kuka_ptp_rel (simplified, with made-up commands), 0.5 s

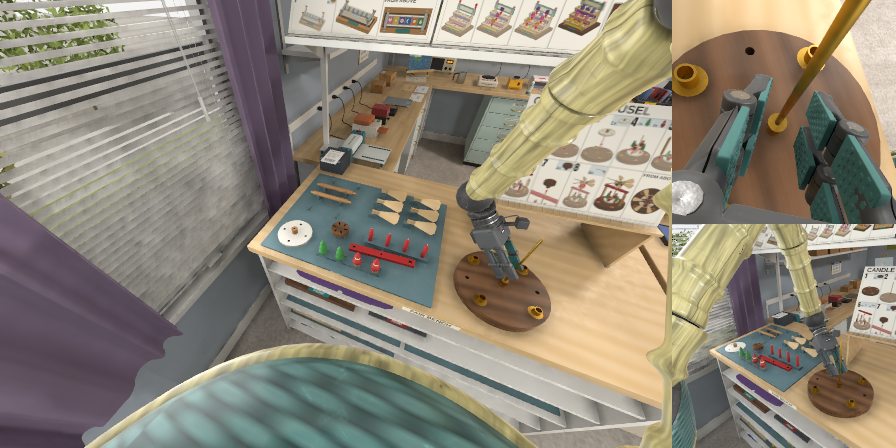R joints 133 -6 6 107 -43 -62 155, 645 -273 102, -28 -65 -71, -92 39 1, 30. Torso joints 671. Camera 125 30 660, 64 26 -72, 38 -93 0

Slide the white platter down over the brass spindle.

PTP_REL {A1 0.88, A2 -1.21, A3 2.67, A4 -2.69, A5 2.33, A6 -3.93, A7 -0.81}
SET_torso({t1 -1.1})
